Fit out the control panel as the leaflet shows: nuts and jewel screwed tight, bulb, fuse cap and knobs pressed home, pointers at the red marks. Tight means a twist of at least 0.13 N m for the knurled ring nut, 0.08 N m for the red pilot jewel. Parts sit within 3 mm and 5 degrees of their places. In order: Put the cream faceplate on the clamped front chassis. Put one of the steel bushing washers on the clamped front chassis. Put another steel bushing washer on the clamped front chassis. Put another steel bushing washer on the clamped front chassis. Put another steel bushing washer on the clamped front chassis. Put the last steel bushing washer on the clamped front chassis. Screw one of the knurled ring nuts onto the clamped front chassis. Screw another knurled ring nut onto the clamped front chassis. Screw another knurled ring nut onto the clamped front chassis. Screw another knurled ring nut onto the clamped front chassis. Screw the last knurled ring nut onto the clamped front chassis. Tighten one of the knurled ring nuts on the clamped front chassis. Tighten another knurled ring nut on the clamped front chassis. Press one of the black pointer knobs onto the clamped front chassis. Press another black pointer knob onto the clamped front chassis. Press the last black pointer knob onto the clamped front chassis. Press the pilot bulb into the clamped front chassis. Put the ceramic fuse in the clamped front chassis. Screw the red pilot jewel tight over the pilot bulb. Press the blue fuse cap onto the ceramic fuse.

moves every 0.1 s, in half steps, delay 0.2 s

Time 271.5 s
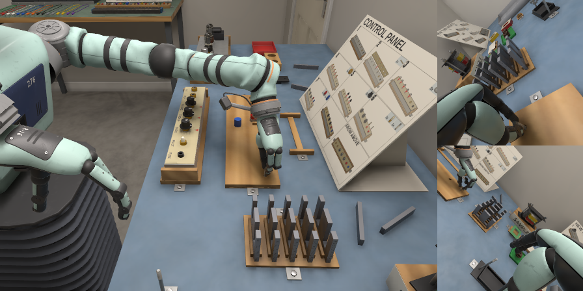C536 R462568311500600500600500499080t513490603i518589604m503590605e370518281 L527611378500600500468500595000t512470604i513453605m505463561e465575447

Lt501499500
L495494503
hold
hold
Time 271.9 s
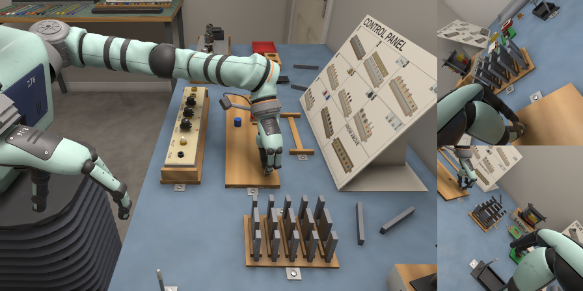C536 R462568311499600500600501499080t513490603i518589604m503590605e370518281 L527611378500600500468500595000t513470604i513453605m505463560e465575447

hold
L497480503
L491458504
L469440506500502500500t499499500
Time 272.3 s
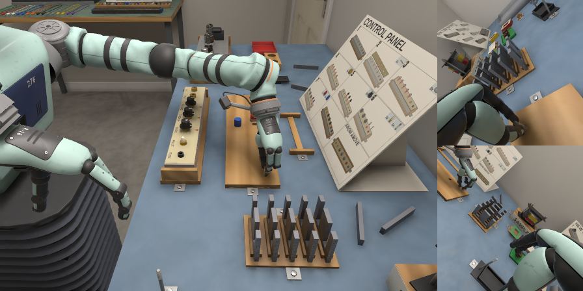C536 R462568311499600500600501499080t513490603i518589604m503590605e370518281 L527610378500600500468500595000t513470604i514453605m505463560e465575447

L443432509500506500500
L415444513500510500500
L391462517499512502500t500498500
L379480517499512502500
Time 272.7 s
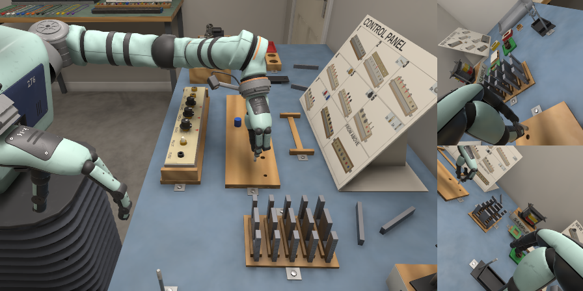C536 R462568311499600500600501499080t513490603i518589604m503590605e370518281 L518598379501600500471500596000t512470604i514453605m505463560e466571453

L374494518499514502500
L381498516501514504500i501502499
L399498513501512504500
L431504509t501498499
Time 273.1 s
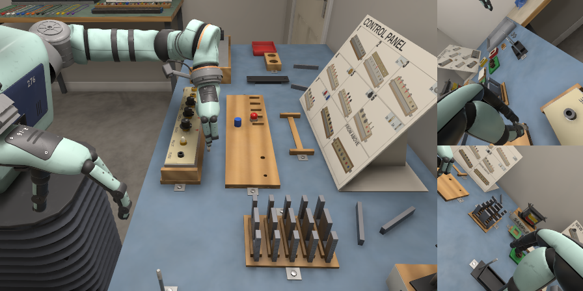C536 R462568311499600500600501499080t513490603i518589604m503590605e370518281 L492595383502600500480501598000t512470604i514453605m505463560e464572470

L463508506499504502500i500502500
L484506504
hold
hold
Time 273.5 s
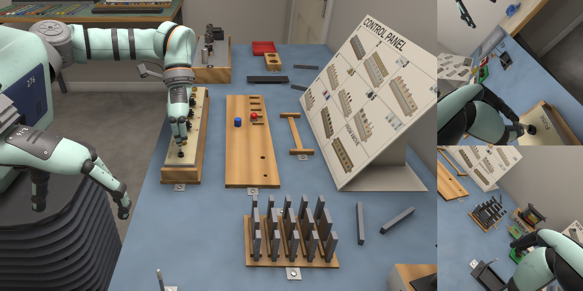C536 R462568311499600500600501499080t513490603i518589604m503590605e370518281 L480596385501600500485500599000t513470604i514453605m505463560e462573476

hold
L498500501
L498502499
L498502499
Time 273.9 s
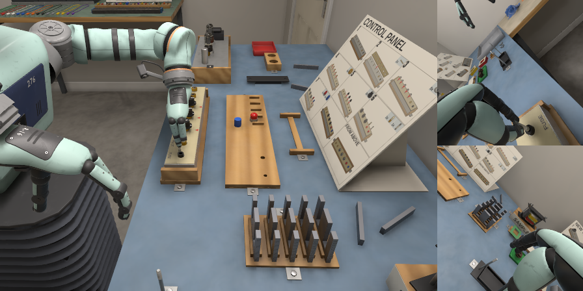C536 R462568311499600500600501499080t513490603i518589604m503590605e370518281 L479596385501600500485500599000t513470604i514454606m505463560e462573476

L498502501
L498502501
L499502502
hold
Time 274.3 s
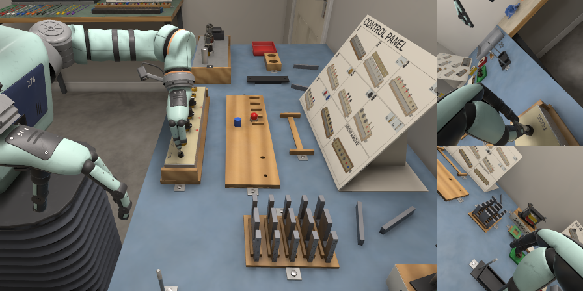C536 R462568311499600500600501499080t513490603i518589604m503590605e370518281 L479598384500600500485500599000t513470604i514454606m505463560e462574476

L498500501
hold
hold
L497496503495500495500
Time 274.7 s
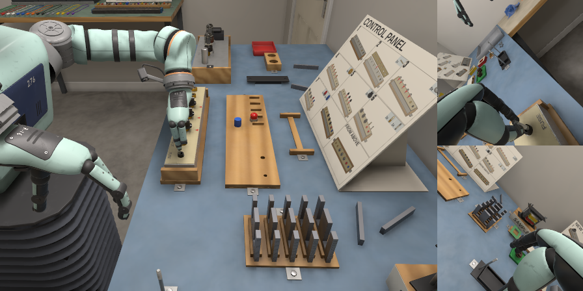C536 R462568311500600500600500499080t513490603i518589604m503590605e370518281 L480598384501600500485500599000t513470604i514454606m505463560e462574476

L498494506491500489500
L498492506
hold
L498496501498500499500
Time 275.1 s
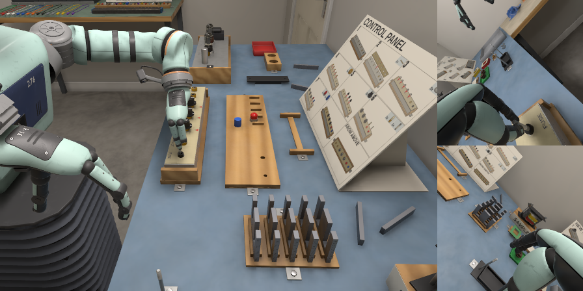C536 R462568311499600500600501499080t513490603i518589604m503590605e370518281 L480598385505600496485505599000t513469604i514454606m505463560e461576478

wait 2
L498496501
L498496499
L498500499
L498502501
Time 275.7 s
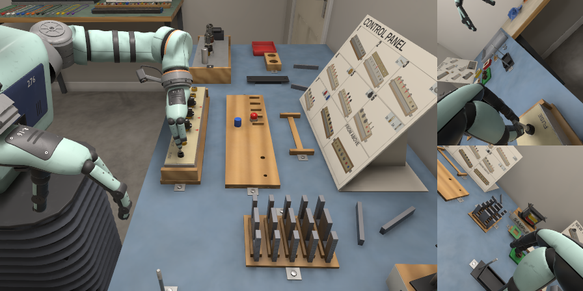C536 R462568311499600500600501499080t513490603i518589604m503590605e370518281 L480597385505600495485506599000t513469604i514454606m505463560e461576478

L498502501
L498502501
hold
hold
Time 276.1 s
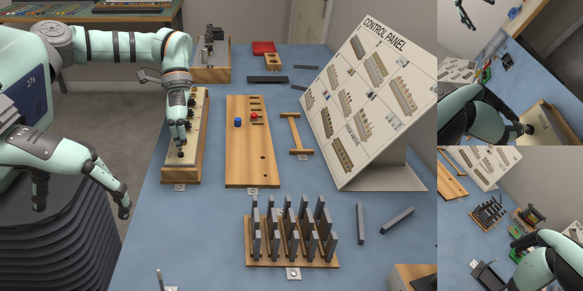C536 R462568311499600500600501499080t513490603i518589604m503590605e370518281 L480598384505600495485506599000t513470604i514454606m505463560e461577478

L498498501
hold
hold
hold
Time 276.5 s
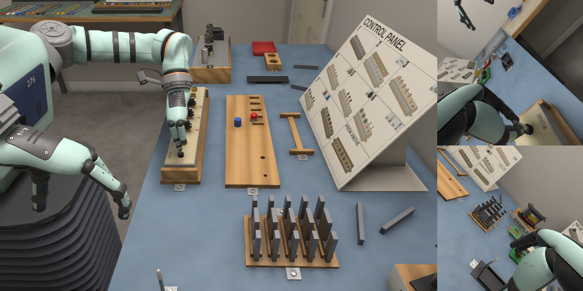C536 R462568311500600500600501499080t513490603i518589604m503590605e370518281 L480599384505600495485506599000t513469604i514454606m505463560e461577478

L497502503494500500500
L498506506488500499500
L498510506490500499500
L497512503
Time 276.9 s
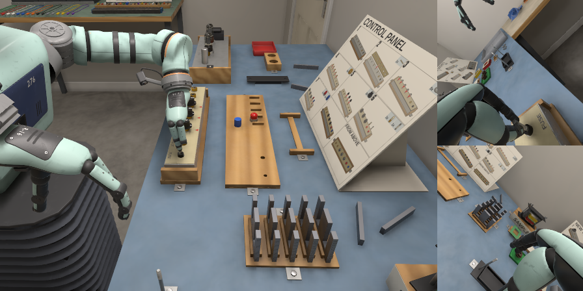C536 R462568311500600500600500499080t513490603i518589604m503590605e370518281 L480599384505600493485508599000t513469604i514454606m505463560e461578479

L498510501
L498506501
hold
hold
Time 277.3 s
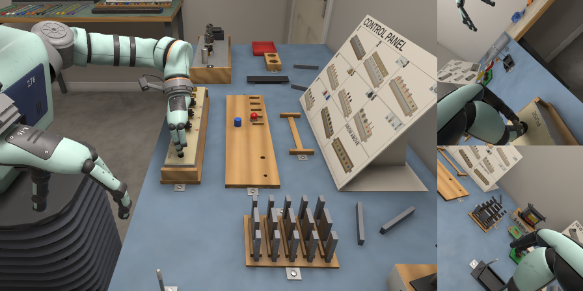C536 R462568312500600500600500499080t513490603i518589604m503590605e370518281 L480602385505599489485512598000t513469604i514454606m505463560e459582481

Lt500499500
L498494501i500501500
L498492501t500501500i500499500
L499490502t500501500i500499500
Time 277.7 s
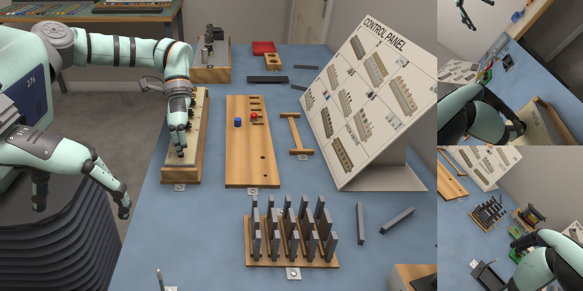C536 R462568311500600500600500499080t513490603i518589604m503590605e370518281 L480603385505599489485512598000t513470604i514454606m505463560e459583481

L501480504500498500500t500502500i500498500
L507474512500494500500t500503500i500497500
L521476529502484501500t500506500i499492500
L538482548501474502500t500512500i499488500m500500501
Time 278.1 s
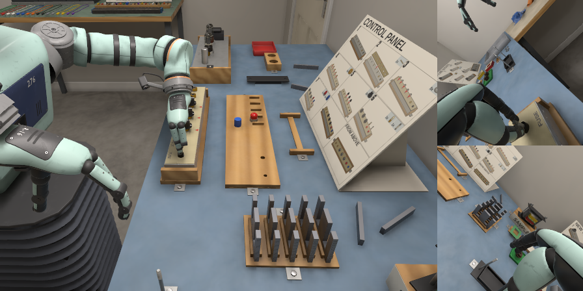C536 R462568311499600500600501499080t513490603i518589604m503590605e370518281 L480600385505599489484512598000t513471604i514453606m505463560e459581481

L556490568503464505500t500512500i499487499m500500502
L568494582503454505500t500508500
L578496593503448503500i500495500
L582498598505444505500m500500501
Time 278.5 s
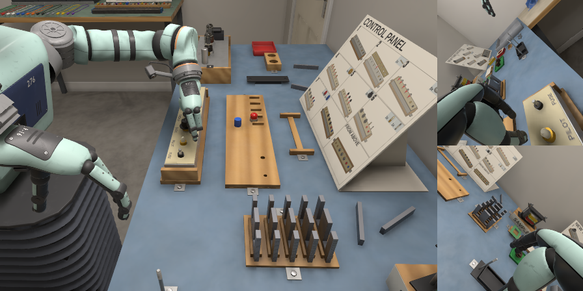C536 R462568311500600500600500499080t513490603i518589604m503590605e370518281 L488597395505600491466510593016t512481604i513442606m505463561e457577487

L584498601505442505500
L582496600505444504500
L578500593505448504500
L568506582505454504500
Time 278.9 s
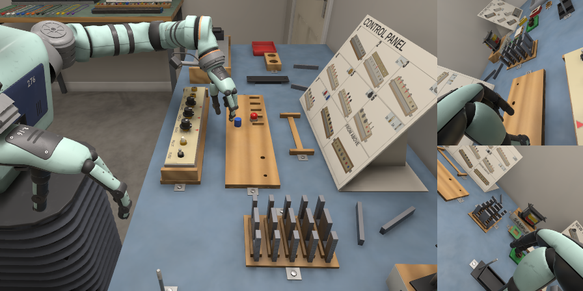C536 R462568312500600500600500499080t513490603i518589604m503590605e370518281 L507597416503600496430505571022t512484604i513436605m505463562e453572497

L553522563503464503500
L537540544504474501500
L518542524502484501500
L506534508
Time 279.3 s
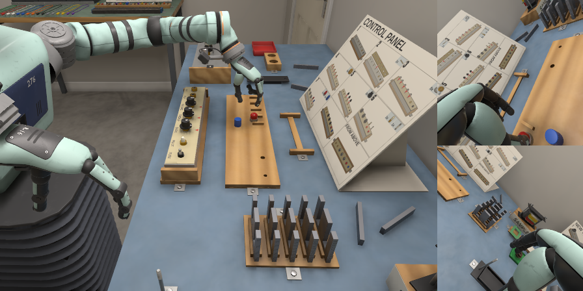C536 R462568312500600500600500499080t513490603i518589604m503590605e370518281 L522599435500600499410501543022t512484604i513436605m505463562e451570498

L499518502
hold
hold
hold
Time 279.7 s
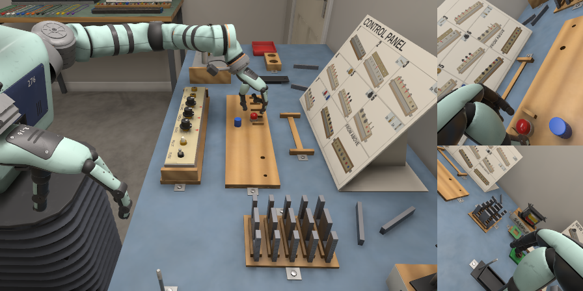C536 R462568312499600500600501499080t513490603i518589604m503590605e370518281 L525607438500600500407500537022t512484604i513436605m505463562e451573498

hold
L498498499
hold
L498498499
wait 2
L501516502t501497500i500503500
L505534504t501495500i500505500
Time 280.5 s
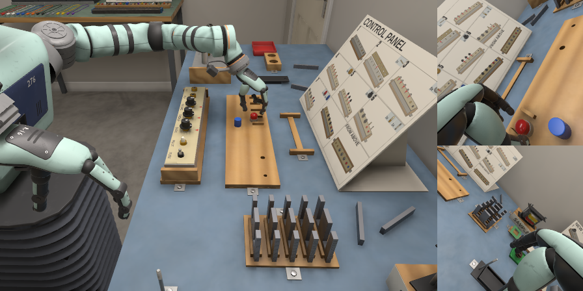C536 R462568312499600500600501499080t513490603i518589604m503590605e370518281 L525607438500600500407500537022t512484604i513436605m505463562e451574498

L503528503t500495500i499505500
L500514500t500496500i500505500
Lt500497500i500506500
Lt500497500i500506500
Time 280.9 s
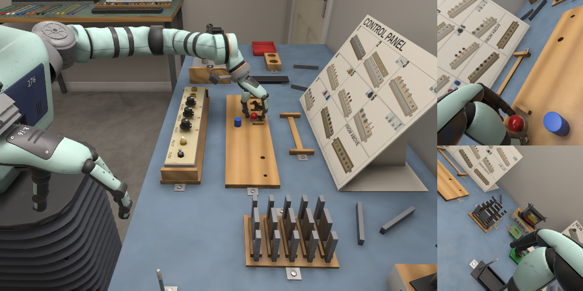C536 R462568312499600500600501499080t513490603i518589604m503590605e370518281 L526613438500600500407500537015t513480604i513441606m505463562e451576498

Lt500497500i500506500
L498496501t500499500i500503499
L498480501t500497499i501506498
L494460498500502500500t500493498i501509497m500500498
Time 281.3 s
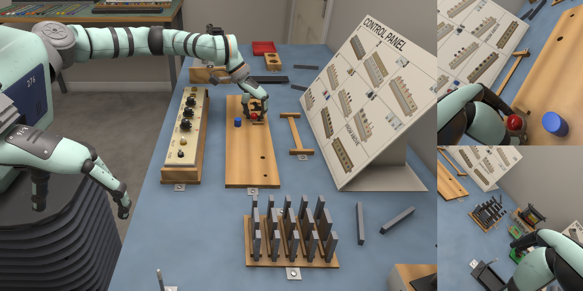C536 R462568312500600500600500499080t513490603i518589604m503590605e370518281 L526613438500600500407500537011t513478604i512445606m505463562e451577498

L480442484500512500500i501508498m500500497
L462430466500524500500t500495499i500504499
L440440448500538500500i501504499m500500497
L420460429500550500500t501494499i501505499
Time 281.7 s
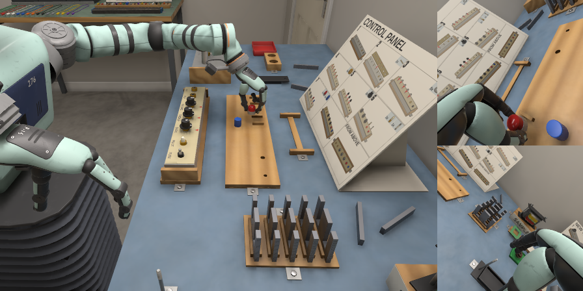C536 R462568312499600500600501499080t513490603i518589604m503590605e370518281 L523604435500600500410500543010t513478604i513447605m505463560e451573498

L405478417500560500500t501493498i501507498m500500497
L397490408499566502500t501491498i501508498
L395496408499568502500t501491498i501509497m500500497
L399498411499566502500t501490498i502510497
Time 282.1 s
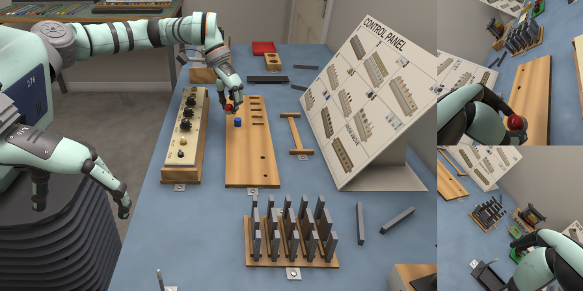C536 R462568312499600500600501499080t513490603i518589604m503590605e370518281 L505597419501600500433500575010t513477604i513447605m505463557e452570498

L412498423499558502500m500500498
L426498437499548502500m500500498
L449500459499532502500m500499498
L471504477498516501500
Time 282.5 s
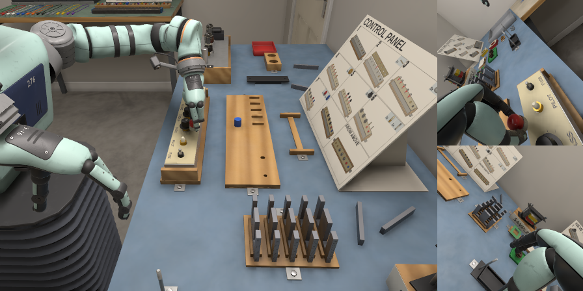C536 R462568311499600500600501499080t513490603i518589604m503590605e370518281 L485597401501600501474499596010t513477604i514447605m505463554e456573491

L488502492498506501500t501492498i500508498
L496498499t501495499i500505499
Lt501496499i500504499m500501501
Lm500501502
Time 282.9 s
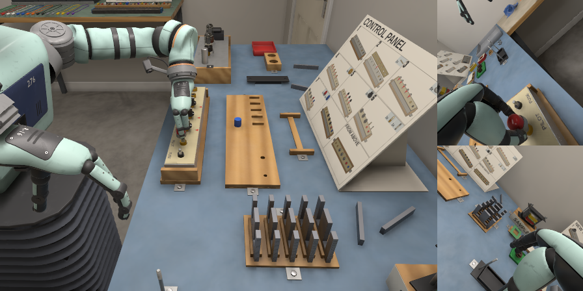C536 R462568311499600500600501499080t513490603i518589604m503590605e370518281 L480598396500600500485500599010t513477604i513447605m505462553e458574487

L498498501t500496499m500501503
L499502502
L501504502
L501508502
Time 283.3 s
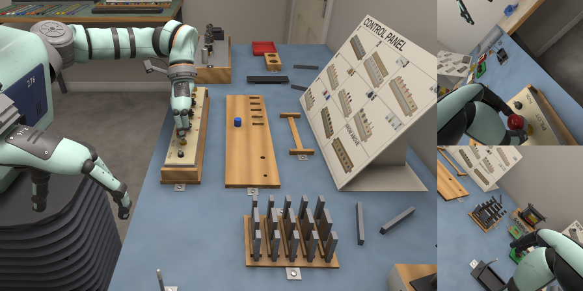C536 R462568311500600500600500499080t513490603i518589604m503590605e370518281 L480598396500600500485500599010t513478604i513446605m505463555e458574486

L499512502
L498512501
L498508501
L498504501
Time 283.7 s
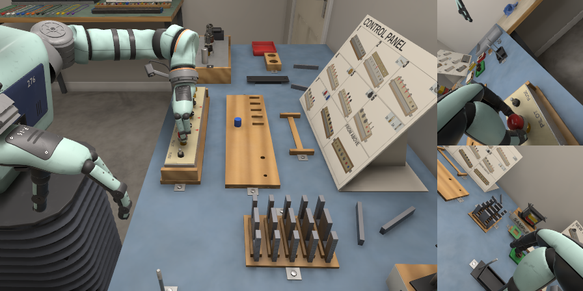C536 R462568311499600500600501499080t513490603i518589604m503590605e370518281 L480601396500600500485500599010t513478604i513446605m505463556e458576487

L498504501
L498502501
L498502501
hold
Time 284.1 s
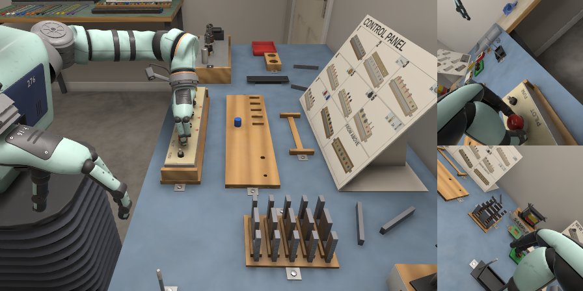C536 R462568311499600500600501499080t513490603i518589604m503590605e370518281 L480603396500600500485500599010t513478604i513446605m505463556e457577487

hold
L497498503500464500500
L498498506500428500500t500499500i500501500e497480512
L504498509501416498500t500501500i500499500
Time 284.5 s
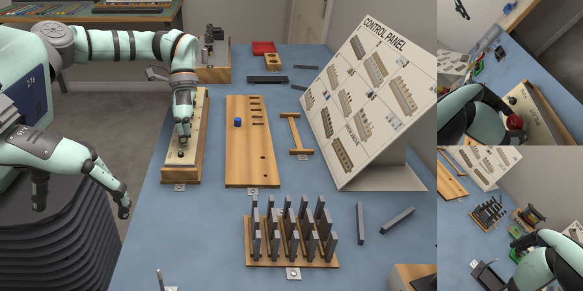C536 R462568311499600500600501499080t513490603i518589604m503590605e370518281 L480603396500600500480500598010t513478604i513446605m505463556e457578487

L508500515501420498500t501502500i500499500
L502500515498450499500t501503500i500499500
L491498510t501504500i500496500
L468498497t500501500m500500502
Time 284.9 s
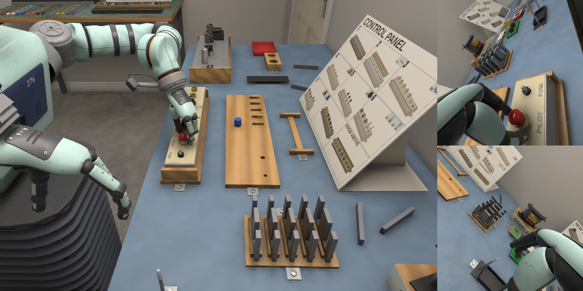C536 R462568311499600500600501499080t513490603i518589604m503590605e370518281 L482604398500600500430500571012t513478604i513445606m505463556e457571488

L455496483i500497499
L482498474i501502499m500500503
L521498477i502507499
L544496498i501503500m500500502
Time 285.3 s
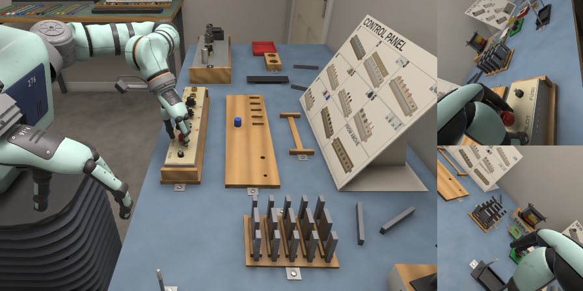C536 R462568312499600500600501499080t513490603i518589604m503590605e370518281 L476604396500600500427500569018t513480604i512436606m505463558e458570487

L547496518i500501500m500500502e494514507
L515498527m500500502e488512520
L474498524t498492499
L449498504t499497500
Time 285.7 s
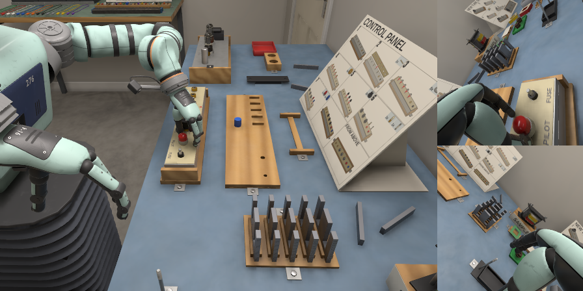C536 R461568312500600500600500499080t513490603i518589604m503590605e370518281 L484603397500600500428500569020t513484605i513441605m505463560e459571486

L448496485t500499500m500500502
L482496476t500497499i501507499m500500501
L523496479t501493499i502514498m500500498
L547498497t501491498i501512498
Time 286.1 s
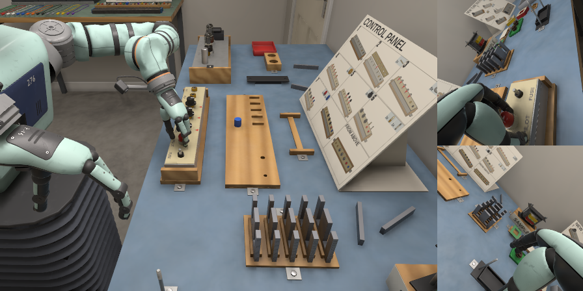C536 R462568311499600500600501499080t513490603i518589604m503590605e370517281 L476604396500600500428500569017t513480604i512437605m505464562e458571487

L547498518t500503501i500497501m500500501
L519498528t495499500m500500502
L481500524t494495499i499493501
L451498505
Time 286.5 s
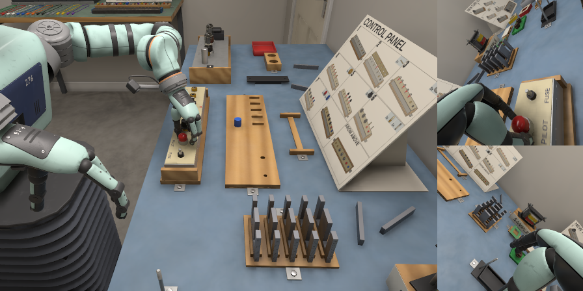C536 R461568312500600500600500499080t513490603i518589604m503590605e371517281 L484603397500600500428500569017t515484605i513446605m506464561e459571486

L446496485
L480496476t501500500
L523496479i501507500
L548498499
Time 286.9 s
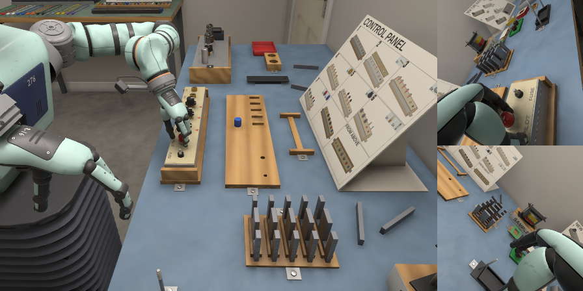C536 R462568311499600500600501499080t513490603i518589604m503590605e370517281 L476604396500600500428500569018t512481604i512437605m506463562e458570487

L549498518500500500500i500501500
L513498527
L473498523t498492500
L449496504t499497500
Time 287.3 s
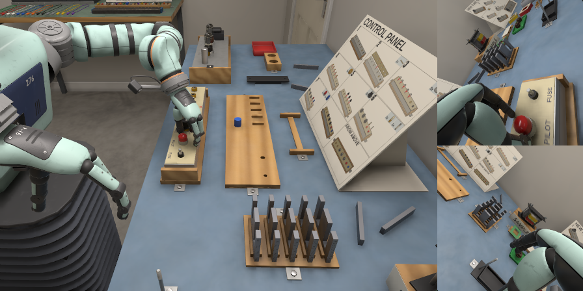C536 R461568312500600500600500499080t513490603i518589604m503590605e371517281 L484604397500600500428500569019t514484605i513442605m506463562e459571486

L448496485e508502488
L482498476
L523498477t500501500i501507499
L547496497i501504500
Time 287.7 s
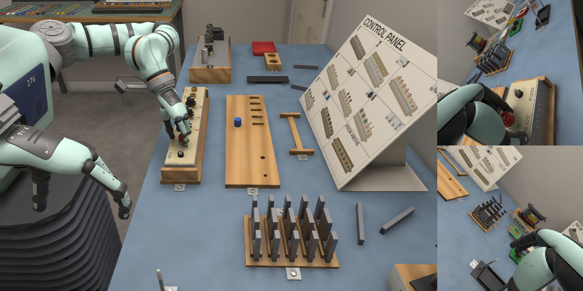C536 R462568311499600500600501499080t513490603i518589604m503590605e370518281 L476604396500600500428500569017t513480605i512437606m506463562e458570487

L547498518i500501500
L515498529t497495499
L474498524t498492499i500499500
L451498505t499497500
